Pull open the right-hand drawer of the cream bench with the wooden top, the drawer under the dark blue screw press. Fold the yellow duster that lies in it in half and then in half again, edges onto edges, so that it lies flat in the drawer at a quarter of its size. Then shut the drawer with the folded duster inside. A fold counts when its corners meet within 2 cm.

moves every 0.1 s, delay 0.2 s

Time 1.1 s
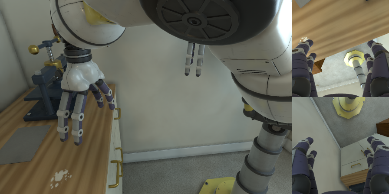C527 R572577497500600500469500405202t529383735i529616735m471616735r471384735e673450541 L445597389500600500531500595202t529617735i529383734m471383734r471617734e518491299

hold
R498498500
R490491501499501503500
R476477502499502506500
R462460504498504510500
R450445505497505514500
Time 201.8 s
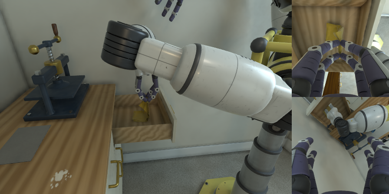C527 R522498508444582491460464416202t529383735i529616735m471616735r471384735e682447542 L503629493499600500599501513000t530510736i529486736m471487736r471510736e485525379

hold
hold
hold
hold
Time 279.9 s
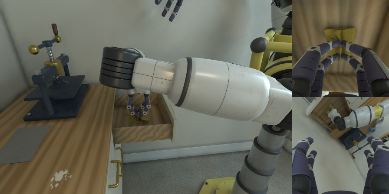C527 R522498508444582491460464416202t529383735i529616735m471616735r471384735e682447542 L485652491493600500599507511000t529512734i529487734m471487734r471514734e481538378

L491483500499502505500
L490485501499502505500
L489489501499502505500
L487492500500502504500
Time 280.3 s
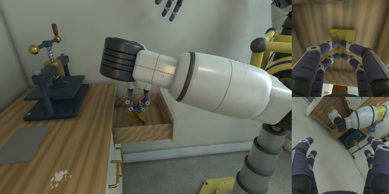C527 R522498508444582491460464416202t529383735i529616735m471616735r471384735e682447542 L482645491487599499599513508000t529512734i529487734m471487734r471514734e483533378

L486495500500502504500
L486498500500502503500
L487502501
L488506500500501500500
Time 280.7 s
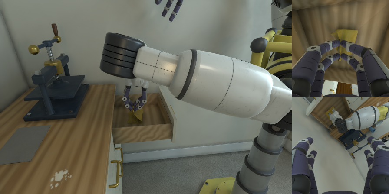C527 R522498508444582491460464416202t529383735i529616735m471616735r471384735e682447542 L476642491481598499598519505000t529512734i529487734m471487734r471514734e483532378

L491509500500501499500
L493509500500501498500
L497505500
hold
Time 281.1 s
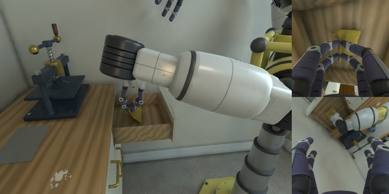C527 R521498508444582491460464416202t529383735i529616735m471616735r471384735e682447542 L471645491482598499598518503000t529512734i529487734m471487734r471514734e482535378

hold
L500500500
hold
hold
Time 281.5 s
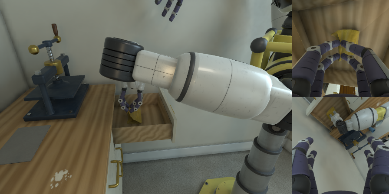C527 R522498508444582491460464416202t529383735i529616735m471616735r471384735e682447542 L471646491483598499598517503000t529512734i529487734m471487734r471514734e482535377

hold
hold
hold
hold
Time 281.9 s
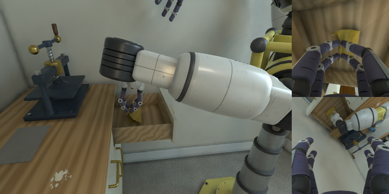C527 R522498508444582491460464416202t529383735i529616735m471616735r471384735e682447542 L471646491483598499598517503000t529512734i529487734m471487734r471514734e482535377

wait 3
L500506500500501500500
L500511500500502499500e499504499
L499515499e499505500
L499515500500501499500e499505500
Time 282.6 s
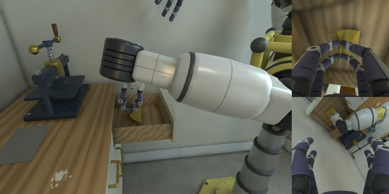C527 R521498508444582491460464416202t529383735i529616735m471616735r471384735e682447542 L471649491483599499599517501000t529512734i529487734m471487734r471514734e482536378

L500515500500501499500
L500513500500502499500
L500512499
L500511499501501499500
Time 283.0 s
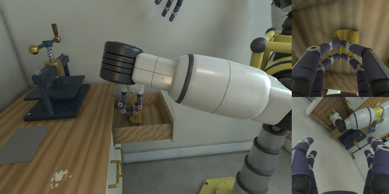C527 R522498508444582491460464416202t529383735i529616735m471616735r471384735e682447542 L471655491485599499599515499000t529512734i529487734m471487734r471514734e481539378

L500511500
L500510500
L500506500
hold
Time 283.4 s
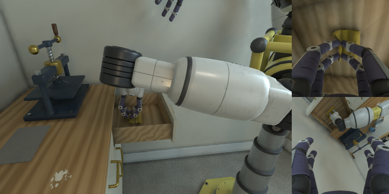C527 R521498508444582491460464416202t529383735i529616735m471616735r471384735e682447542 L471659491486599500599514499000t529512734i529487734m471487734r471514734e481541378

hold
L499500499
L497502499
L497503498
L498503498500501499500
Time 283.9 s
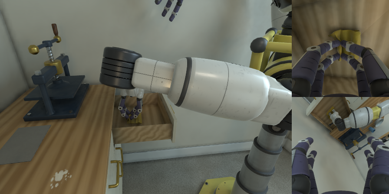C527 R522498508444582491460464416202t529383735i529616735m471616735r471384735e682447542 L470659491486599500599514499000t529512734i529487734m471487734r471514734e481542378

L499503499
L499504500500500498500
L500504500500499497500
L501503500500500495500
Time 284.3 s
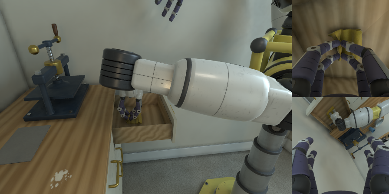C527 R522498508444582491460464416202t529383735i529616735m471616735r471384735e682447542 L470661490487599500599513498000t529512734i529487734m471487734r471514734e480543377

L501501500500500495500
L501501500500500496500
L500501501500500498500
hold
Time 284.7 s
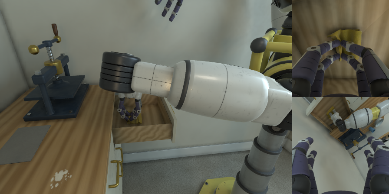C527 R522498508444582491460464416202t529383735i529616735m471616735r471384735e682447542 L470662490494600500600506499000t529512734i529487734m471487734r471514734e480545377

hold
hold
L500499498500500499500t500514501i500487501m500487501r500512501
L501499497500500498500t500517501i500485501m500484501r500515501
L503499497500499498500t500514501
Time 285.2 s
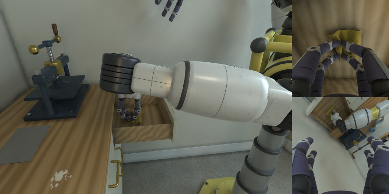C527 R522498508444582491460464416202t529383735i529616735m471616735r471384735e682447542 L470662490495600500600505498000t529512734i529487734m471487734r471514734e480546377

L505500498t500502500i500496500m500496500r500504500
L506500498i500501500m500501500r500499500
L506500499500499500500t500497499i500504499m500504499r500496499
Lt500495498i500508497m500508497r500491497
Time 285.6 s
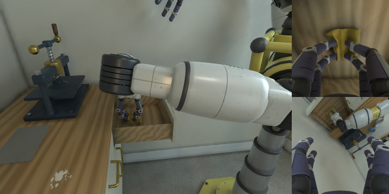C527 R522498508444582491460464416202t529383735i529616735m471616735r471384735e682447542 L472661489497600500600503499028t529527735i529473735m471473735r471527735e480546376

L501500500t500494498i500510497m500510497r500489497
hold
Lt500497499
Lt500505502i500492503m500493503r500508503
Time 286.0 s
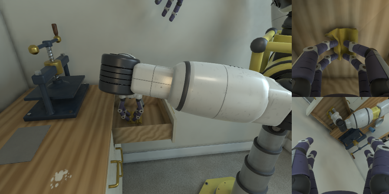C527 R522498508444582491460464416202t529383735i529616735m471616735r471384735e682447542 L473661489496600500600504500013t529521733i529482732m471482732r471517732e480546375

Lt500505502
Lr500508502
hold
hold
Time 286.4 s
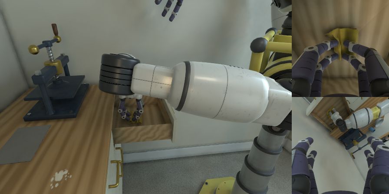C527 R522498508444582491460464416202t529383735i529616735m471616735r471384735e682447542 L473661489497600500600503500022t529524734i529477734m471477734r471522734e480546375

L501501499500499498500t500502500i500498500m500497500r500503500
L502501499500498495500
L502502499500498494500t500502500
L501503500500499495500
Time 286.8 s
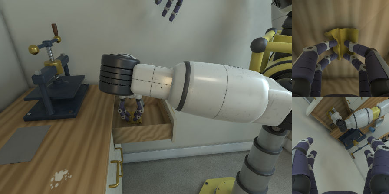C527 R522498508444582491460464416202t529383735i529616735m471616735r471384735e682447542 L474662489500600500600500502026t529526734i529474735m471474735r471526734e480547375

L501503500500500497500
L500502500500500497500
Li500499500
hold
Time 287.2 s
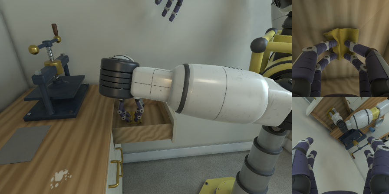C527 R522498508444582491460464416202t529383735i529616735m471616735r471384735e682447542 L474662489506600501600494503027t529527734i529474734m471473735r471527734e479549375

hold
L501500500499501502500i500499501
L500498500499501504500i500499501
L497498502500500505500
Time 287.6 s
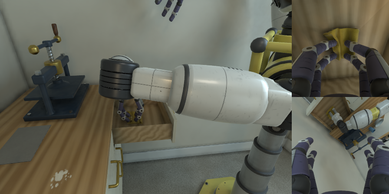C527 R521498508444582491460464416202t529383735i529616735m471616735r471384735e682447542 L474662489504600500600496502027t529527734i529474734m471473735r471527734e479549375

L493498503500500504500i500499501
L494499503
L497500501i500501500
hold
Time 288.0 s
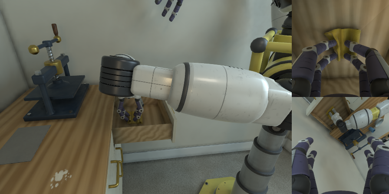C527 R521498508444582491460464416202t529383735i529616735m471616735r471384735e682447542 L472661490500600500600500502029t529527734i529472735m471473735r471527734e480547376

Li500501499
hold
Lt500497501i500502501m500502501r500498501
Li500502501
hold
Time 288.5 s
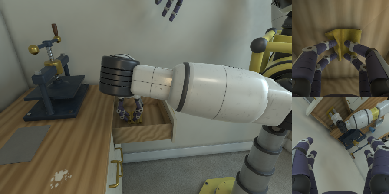C527 R522498508444582491460464416202t529383735i529616735m471616735r471384735e682447542 L472661490500600500600500502027t529526735i529474735m471474735r471527735e480547376

Lt500496500i500503500m500503500r500498500
Lt500495499i500503500m500503500r500497500
Lt500495499i500503500m500503500r500497500
Li500504499m500504499r500497499
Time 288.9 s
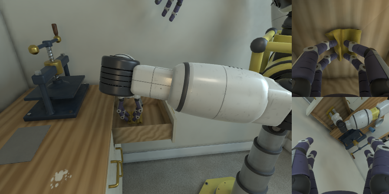C527 R522498508444582491460464416202t529383735i529616735m471616735r471384735e682447542 L472661490500600500600500502019t529521735i529477736m471477735r471524735e480547376

Li500504499m500504499r500496499
hold
Lr500497500
Lm500501500
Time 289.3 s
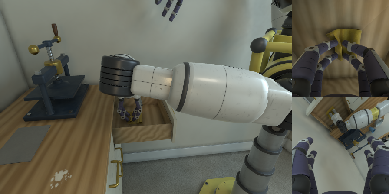C527 R522498508444582491460464416202t529383735i529616735m471616735r471384735e682447542 L472661490500600500600500502012t529518734i529480735m471480735r471520735e480547376

Li500501500
hold
Lt500496500i500504499m500504499r500496499
hold
Lt500495499i500504499m500504499
Lt500495499i500504499m500504499r500496499
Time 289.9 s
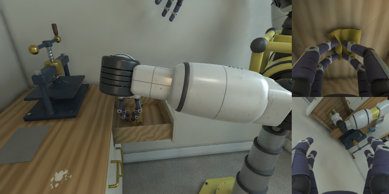C527 R522498508444582491460464416202t529383735i529616735m471616735r471384735e682447542 L472661490500600500600500502007t529516734i529483734m471483734r471517734e480547376

hold
Li500504499m500504499r500496499
hold
Lr500496499
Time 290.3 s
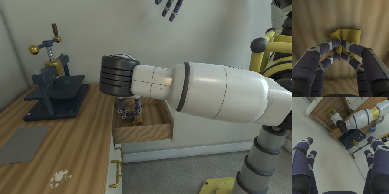C527 R522498508444582491460464416202t529383735i529616735m471616735r471384735e682447542 L472661490500600500600500502000t529512734i529486734m471486734r471514734e480547376

Lm500504499
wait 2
L500498500500500502500i500504499e501494501
L500497500500500504500e502489502
L500495500500500506500e502489502
L500495499500500506500
L500497499500500504500
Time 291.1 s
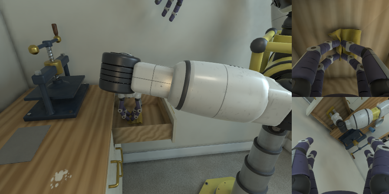C527 R522498508444582491460463416202t529383735i529616735m471616735r471384735e682448542 L472660490494600500600506502000t529512734i529486734m471486734r471514734e480544376

hold
hold
hold
L499499499500502502500
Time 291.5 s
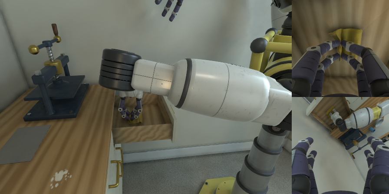C527 R521498508444582491460464416202t529383735i529616735m471616735r471384735e682448542 L472660489491600500600509502000t529512734i529486734m471486734r471514734e480543376

L499499497500504504500
L498500496500505504500
L497501496500504503500
L497501497500503502500
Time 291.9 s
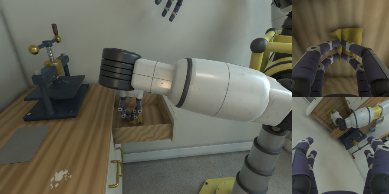C527 R522498508444582491460463416202t529383735i529616735m471616735r471384735e682448542 L471660488487599500599513497000t529512734i529486734m471486734r471514734e480542375

L498501497500503502500
hold
hold
hold
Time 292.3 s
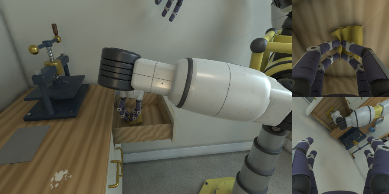C527 R522498508444582491460464416202t529383735i529616735m471616735r471384735e682448542 L470660487484599501598516493000t529512734i529486734m471486734r471514734e480541374

L500501500
L500502500500500499500
L500503500500500498500
L500503500500499496500
L501503501500499495500
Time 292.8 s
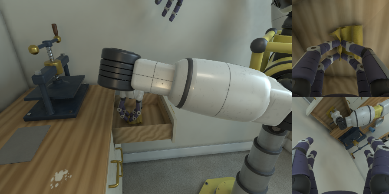C527 R522498508444582491460464416202t529383735i529616735m471616735r471384735e682448542 L470661487486599501599514493000t529512734i529486734m471486734r471514734e480542374

L501503501500499495500
L501503501500499495500
L501502500500499495500
L501502500500500495500
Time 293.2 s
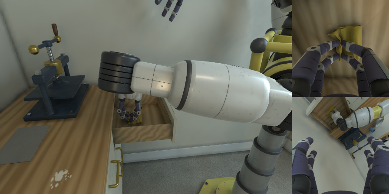C527 R522498508444582491460464416202t529383735i529616735m471616735r471384735e682448542 L471662487493600501600507495000t529512734i529486734m471486734r471514734e480545374

L504502501499500496500
L506502501499500496500
L509502502500500496500
L509502502500500497500
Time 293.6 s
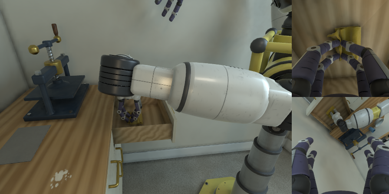C527 R522498508444582491460464416202t529383735i529616735m471616735r471384735e682448542 L473662488500600500600500495000t529512734i529486734m471486734r471514734e480546375

L509502502500500498500
L508502501
L505502500500500499500
hold
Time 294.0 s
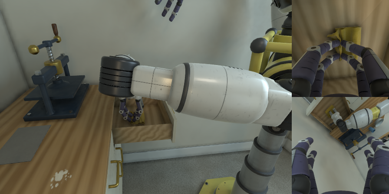C527 R522498508444582491460464416202t529383735i529616735m471616735r471384735e682448542 L476662489502600500600498495000t529512734i529486734m471486734r471514734e480547375

hold
L500501500499500497500
L500501500499500494500
hold
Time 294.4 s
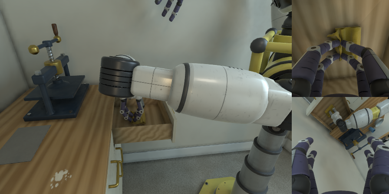C527 R522498508444582491460464416202t529383735i529616735m471616735r471384735e682448542 L476662489504600500600496495000t529512734i529486734m471486734r471514734e480548375

hold
hold
L500501500500500500500
Lt500503500r500502500
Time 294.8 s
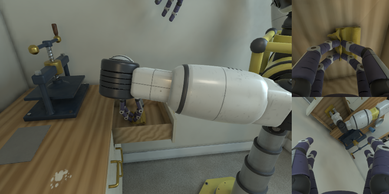C527 R522498508444582491460464416202t529383735i529616735m471616735r471384735e682448542 L477662489508600500600492495000t529512734i529486734m471486734r471514734e479549375

hold
Lr500502500
Lt500503499r500502500
hold
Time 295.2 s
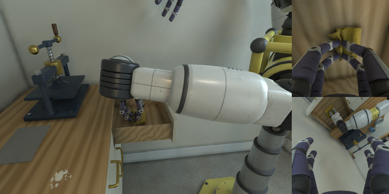C527 R522498508444582491460464416202t529383735i529616735m471616735r471384735e682448542 L477662489508600500600492495001t529515734i529489733m471488734r471516734e479549375

Lt500503499r500502499
Lt500503499r500502499
Lt500504500
Lt500505501r500502500
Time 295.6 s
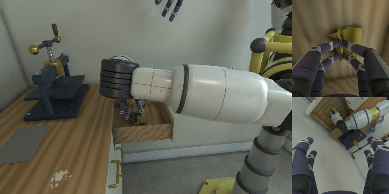C527 R522498508444582491460464416202t529383735i529616735m471616735r471384735e682448542 L477662489508600500600492495004t529519733i529489733m471489733r471518734e479549375

Lt500505501r500502500
Lt500505501r500503500
Lt500505501
Lt500505500r500503500
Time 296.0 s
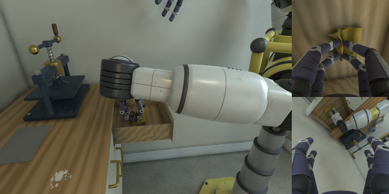C527 R522498508444582491460464416202t529383735i529616735m471616735r471384735e682448542 L477662489508600500600492495010t529526734i529490733m471490733r471521733e479549375

Lt500505500r500503500
Lt500505501r500503501
L500501500t500506501r500504501
L500502499t500506501r500504501
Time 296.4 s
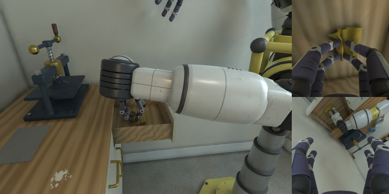C527 R522498508444582491460464416202t529383735i529616735m471616735r471384735e682448542 L477662489508600500600492495017t529532735i529490733m471490733r471525734e479549375

Lt500505500r500503500
Lt500505500r500503500
L500501500t500505500r500503500
Lt500505500r500504500
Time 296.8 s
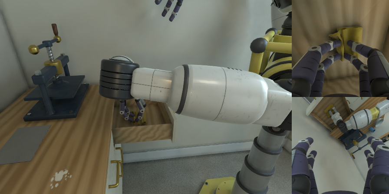C527 R522498508444582491460464416202t529383735i529616735m471616735r471384735e682448542 L477663489508600500600492495022t529538735i529490733m471490733r471528734e479549375

Lt500505500r500504501
Lt500505500r500503500
Lt500506500r500504501
Lt500506500
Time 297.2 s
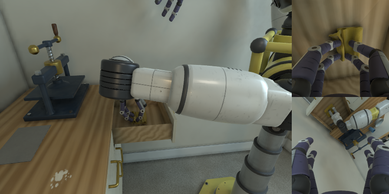C527 R522498508444582491460464416202t529383735i529616735m471616735r471384735e682448542 L476663489508600500600492495029t529545735i529490733m471490733r471531734e479549375

Lt500506500r500504501
Lt500506500r500504500
Lt500506500
Lt500506500r500504500
